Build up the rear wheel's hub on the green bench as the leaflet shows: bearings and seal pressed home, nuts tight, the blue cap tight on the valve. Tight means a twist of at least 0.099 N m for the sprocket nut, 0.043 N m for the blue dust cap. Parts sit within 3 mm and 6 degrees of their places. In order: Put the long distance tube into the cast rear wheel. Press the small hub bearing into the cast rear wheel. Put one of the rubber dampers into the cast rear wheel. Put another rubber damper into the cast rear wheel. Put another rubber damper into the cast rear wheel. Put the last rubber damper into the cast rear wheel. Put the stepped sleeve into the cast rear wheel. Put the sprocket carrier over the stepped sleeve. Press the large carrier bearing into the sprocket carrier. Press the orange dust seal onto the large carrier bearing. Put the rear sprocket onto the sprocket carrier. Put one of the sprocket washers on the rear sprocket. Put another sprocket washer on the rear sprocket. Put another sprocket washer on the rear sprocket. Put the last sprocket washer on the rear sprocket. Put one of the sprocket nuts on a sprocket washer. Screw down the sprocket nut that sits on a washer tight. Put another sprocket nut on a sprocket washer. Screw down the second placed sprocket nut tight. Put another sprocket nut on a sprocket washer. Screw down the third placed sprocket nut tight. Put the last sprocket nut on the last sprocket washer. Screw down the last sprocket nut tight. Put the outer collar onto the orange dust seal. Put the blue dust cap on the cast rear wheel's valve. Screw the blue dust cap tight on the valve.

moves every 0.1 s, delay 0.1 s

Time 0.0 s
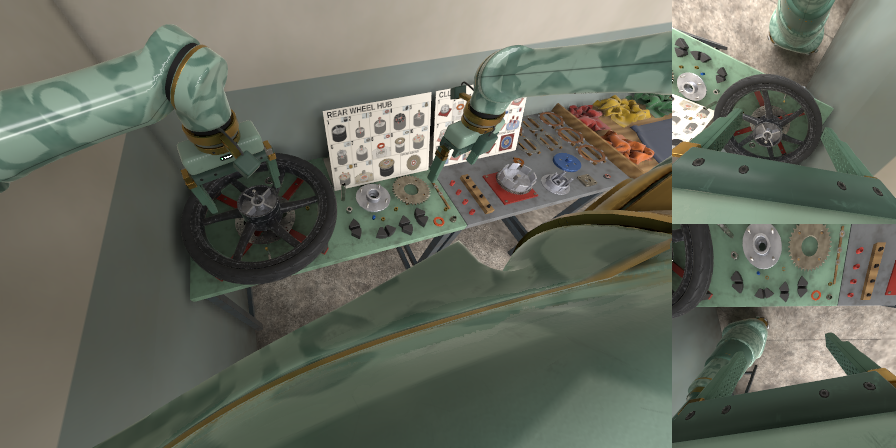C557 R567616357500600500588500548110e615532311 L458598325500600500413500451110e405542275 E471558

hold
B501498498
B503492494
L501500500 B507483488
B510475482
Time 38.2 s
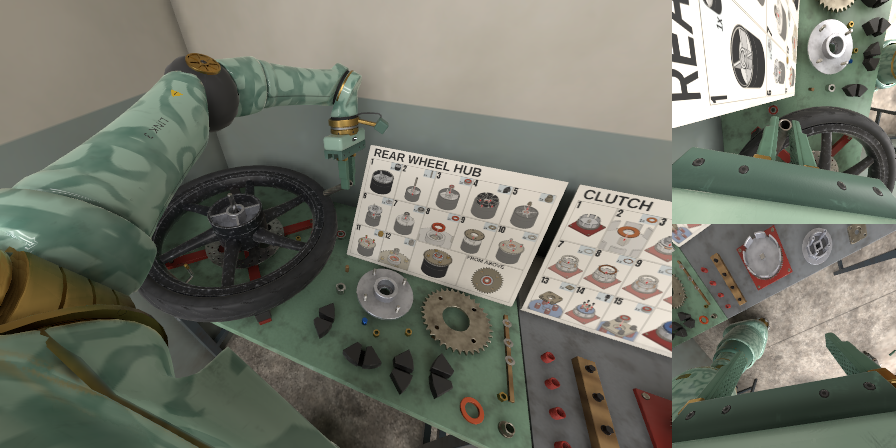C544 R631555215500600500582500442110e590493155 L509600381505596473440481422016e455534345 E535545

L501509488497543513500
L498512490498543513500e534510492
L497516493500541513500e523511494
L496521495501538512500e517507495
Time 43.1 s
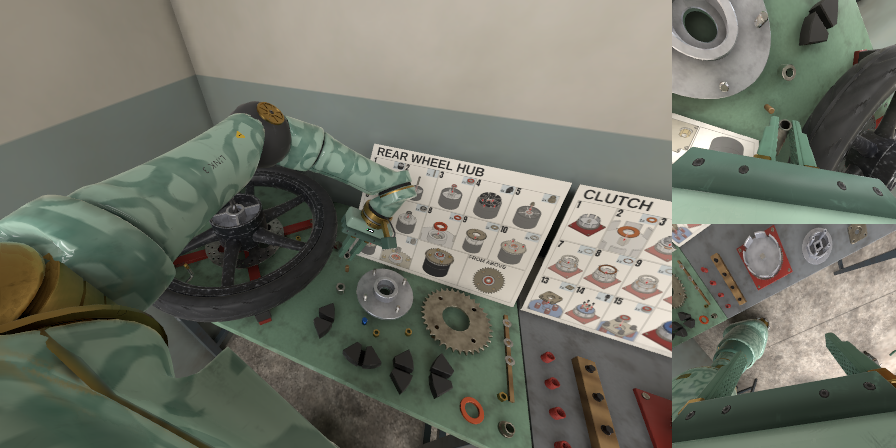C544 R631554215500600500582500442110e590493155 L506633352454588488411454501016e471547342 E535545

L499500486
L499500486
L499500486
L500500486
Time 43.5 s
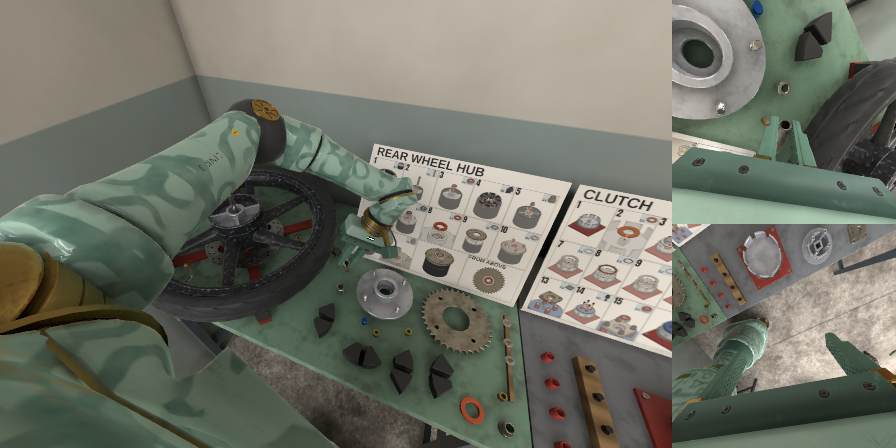C544 R631554215500600500582500442110e590493155 L505633346454588489411454501016e470546343 E535545

L500500486
L500500486
L500500487
L501500488
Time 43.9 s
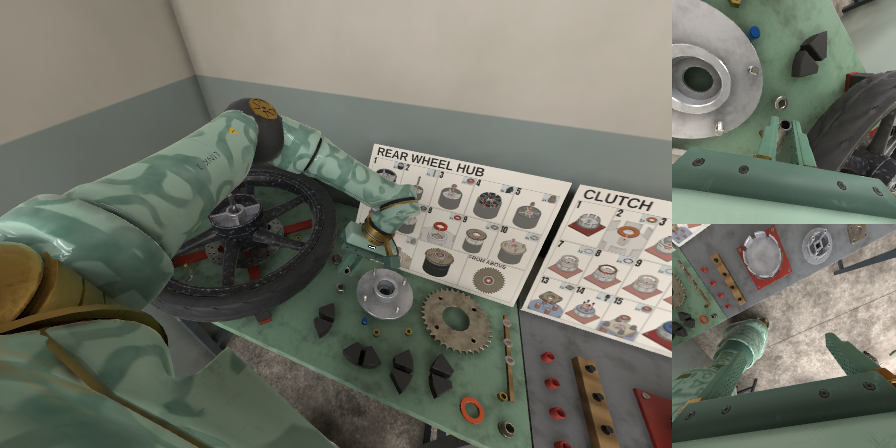C544 R631554215500600500582500442110e590493155 L505633340454588489411454501016e469546343 E535545

L501500490
L500500494
hold
hold
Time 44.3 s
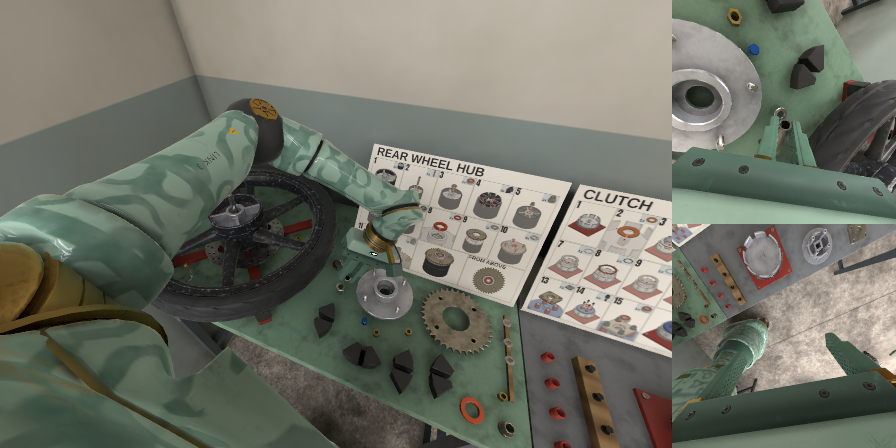C544 R631554215500600500582500442110e590493155 L506633336454588489411454501016e469546343 E535545

hold
hold
L500497500
L500493499499500500500
L502489498499500500500
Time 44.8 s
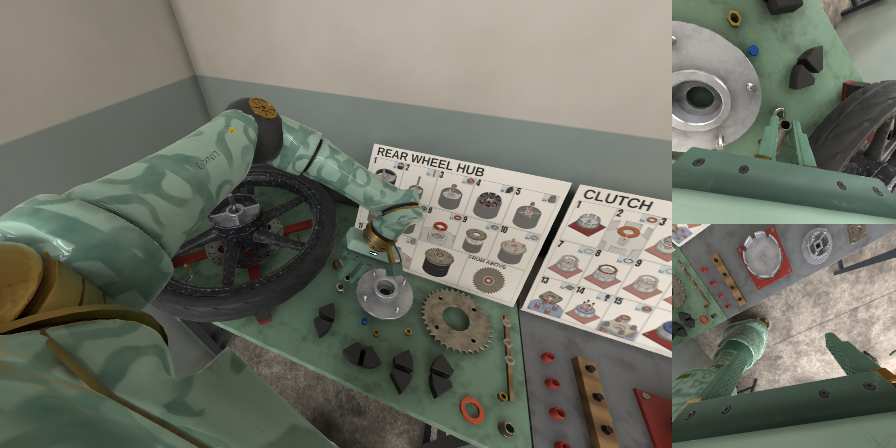C544 R631554215500600500582500442110e590493155 L506632336454588488411454502016e469546343 E535545

L504487496
L506485493
L506483492500499500500
L503476495499498499500
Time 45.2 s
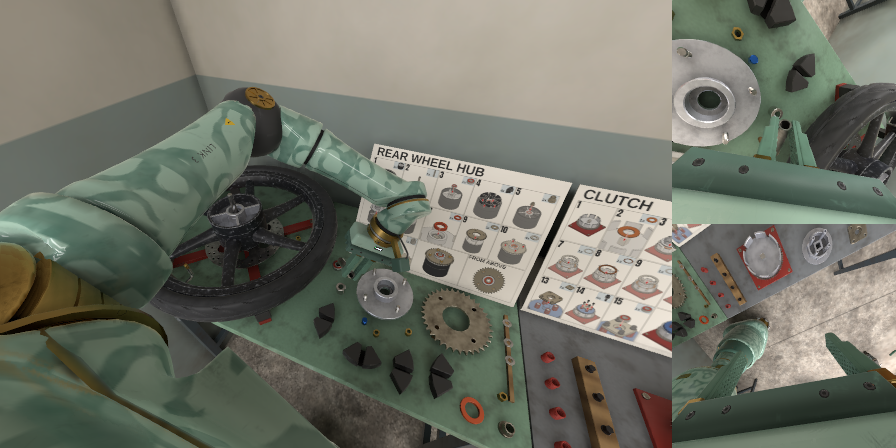C544 R631554215500600500582500442110e590493155 L508626334454588487411454502016e469543343 E535545

L499467499498497499500
L494457502497495498500
L490452504496492496500
L485451507494487494500
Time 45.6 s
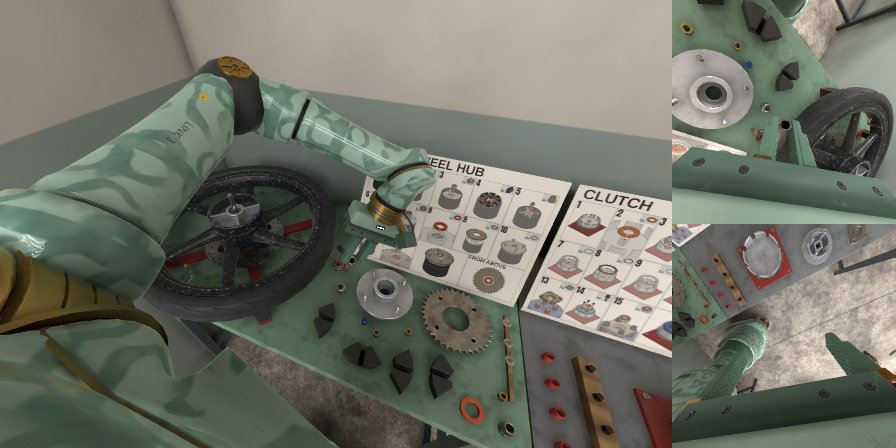C544 R631554215500600500582500442110e590493155 L507610334459589482410457498016e464534343 E535545

L480453510493484493500
L475459512492481491500
L471463514491477490500
L466471517491474488500
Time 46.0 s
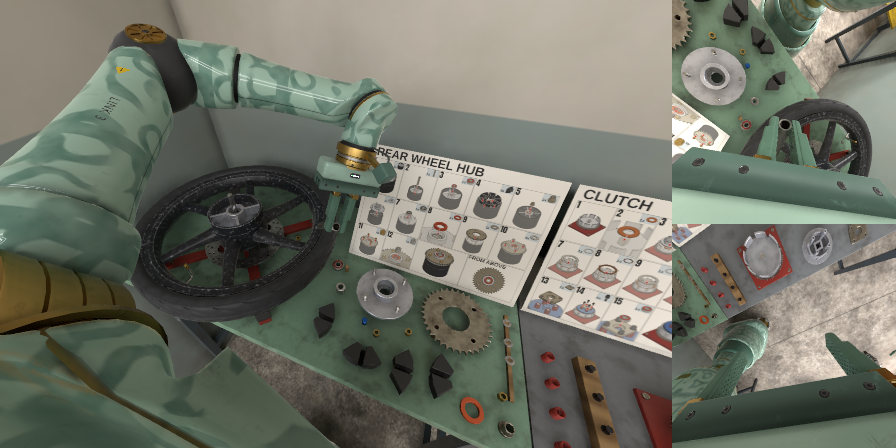C544 R631555215500600500582500442110e590493155 L497591339478590464408468478016e443526343 E535545

L462479519491472486500
L459486519492472485500
L458490519493472485500
L457492518495471485500
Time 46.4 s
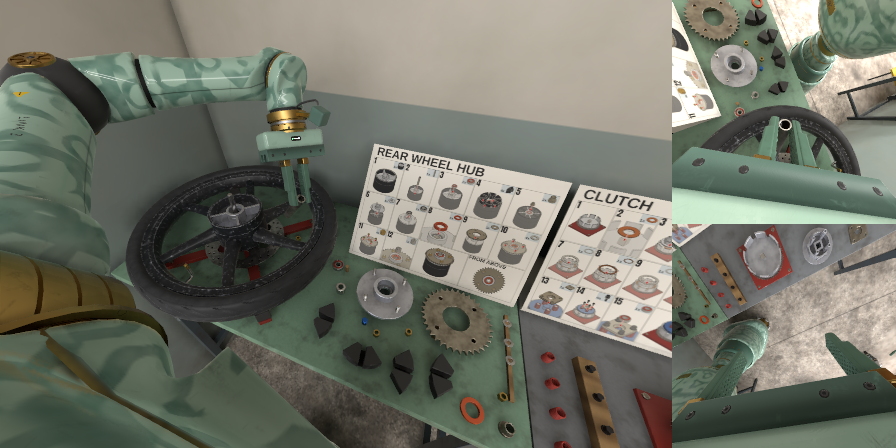C544 R631554215500600500582500442110e590493155 L481582347516585450419483443016e414532336 E535545

L456494517496471486500
L455494516496472486500
L453495516497472485500
L453496515498472485500
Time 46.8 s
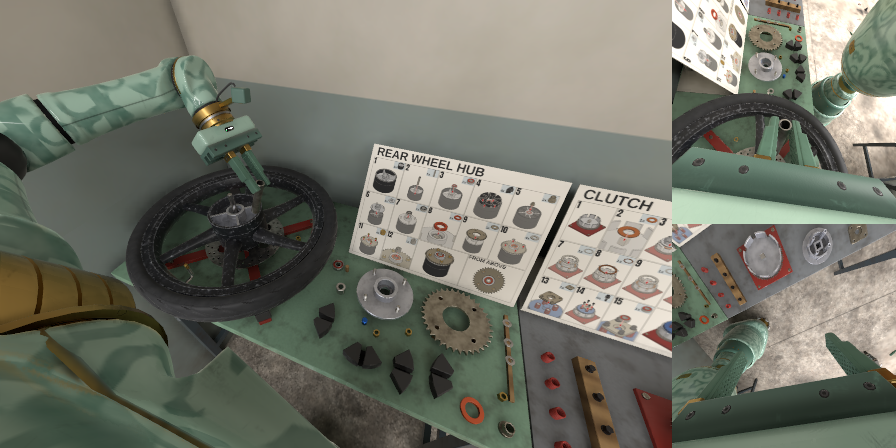C544 R631554215500600500582500442110e590493155 L461579355555574461449493414016e391543319 E535545

L452496513499472485500
L452497511499473486500e479526455
L455497510500475487500e485526458
L462498508501478489500e490521464
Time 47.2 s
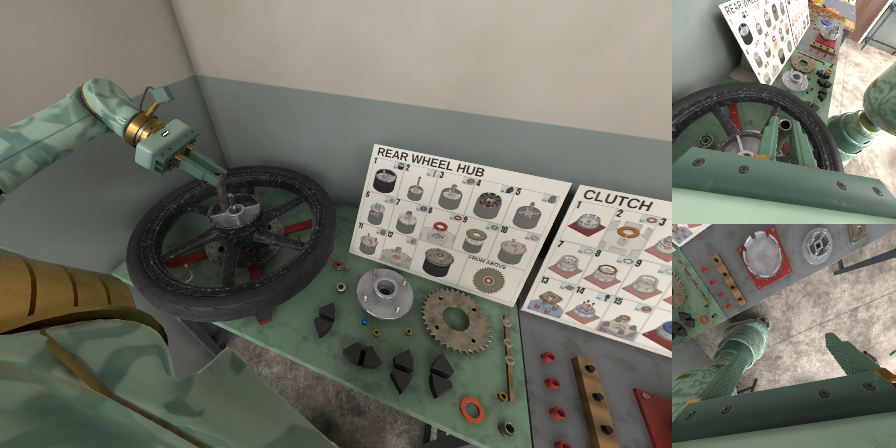C544 R631554215500600500582500442110e590493155 L440578361581557489487499401016e379553299 E535545

L470499505501483491500e494516472
L480499503500489494500e498513483
L488499502500493497500e499508489
L495500501500496499500
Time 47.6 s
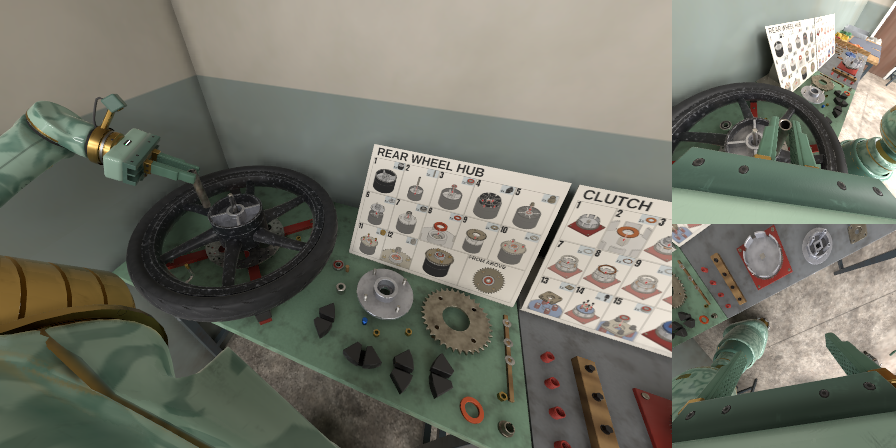C544 R631555215500600500582500442110e590493155 L428577363588547509511500401016e376561287 E535545

L499500500500499499500
hold
hold
hold
L504499504
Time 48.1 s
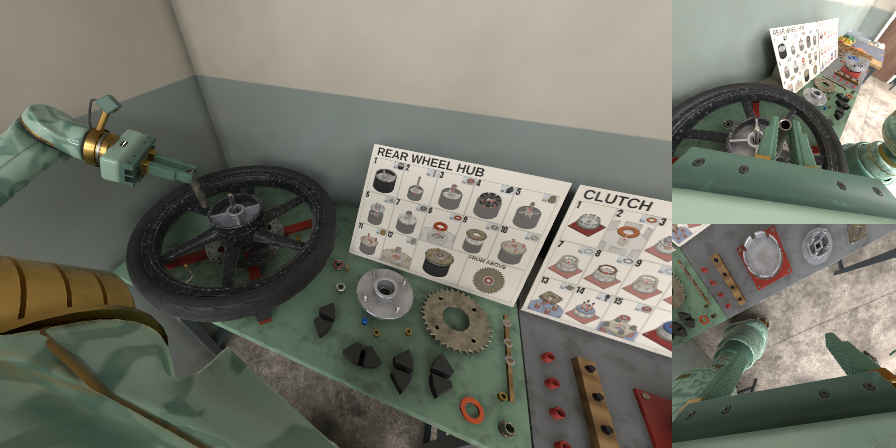C544 R631554215500600500582500442110e590493155 L427577363588546511513500401016e376562285 E535545

L508499510
L514500517
L518501522500499501500
L517500521
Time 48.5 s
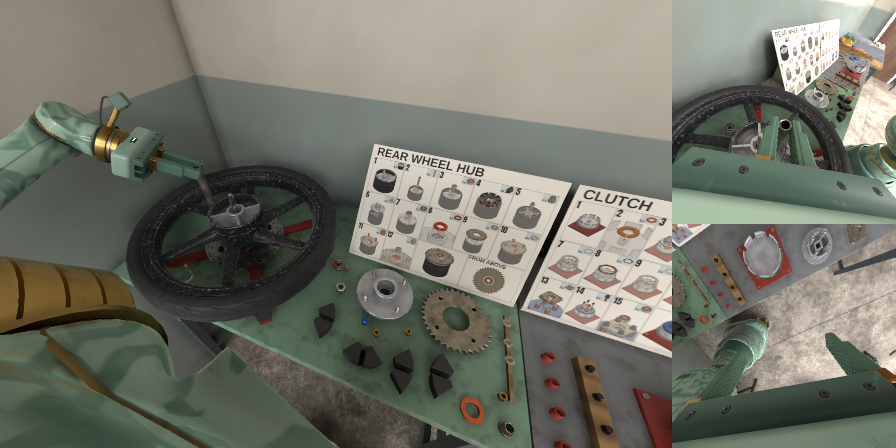C544 R631554215500600500582500442110e590493155 L431577368588546511512500401016e376561290 E535545

L514500517
L508502511
L504504505
L501505501e501504500
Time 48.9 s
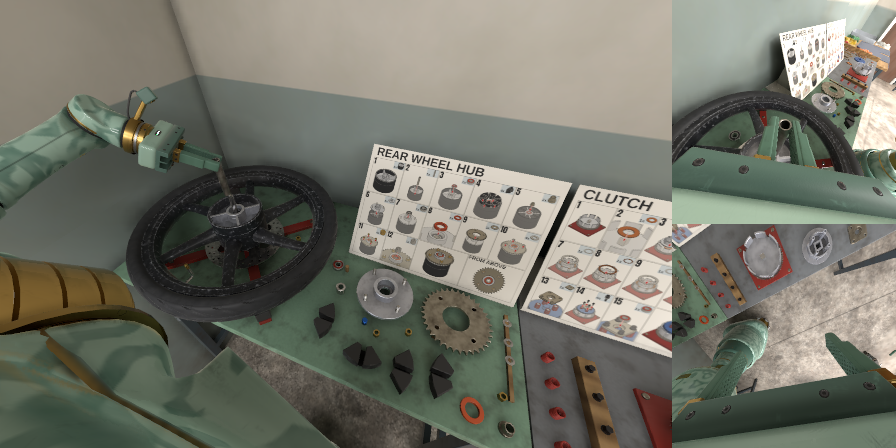C544 R631555215500600500582500442110e590493155 L437578375588547511513500401016e378558297 E535545

L500505500
L500505500
L500505499
hold
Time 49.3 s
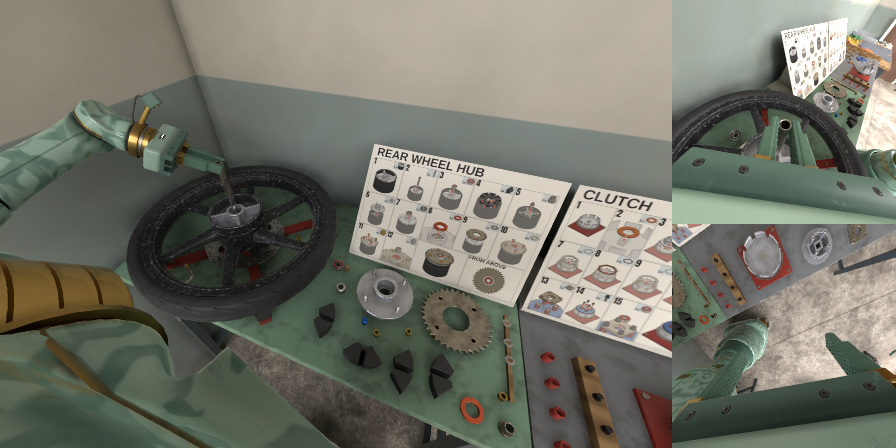C544 R631555215500600500582500442110e590493155 L438581376588547512513500401016e379559298 E535545

hold
hold
L500505499
L500511499
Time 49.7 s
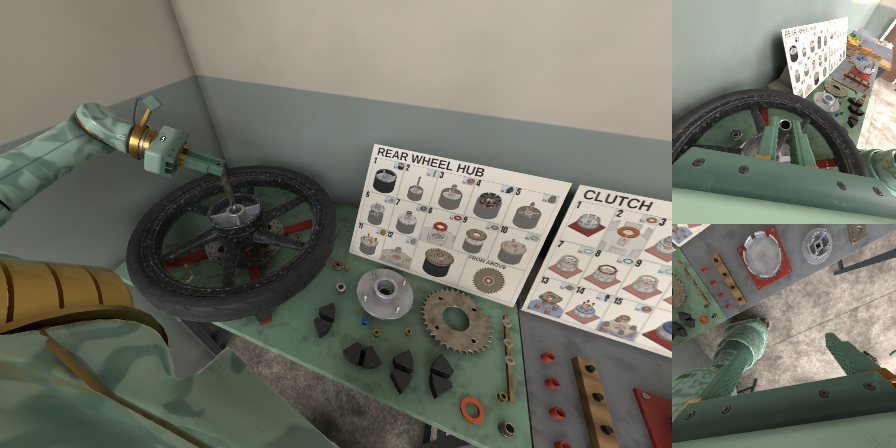C544 R631555215500600500582500442110e590493155 L437581376588547512513500401016e379559297 E535545

L500518499
L500524499
L500527499
L500527498e502507501
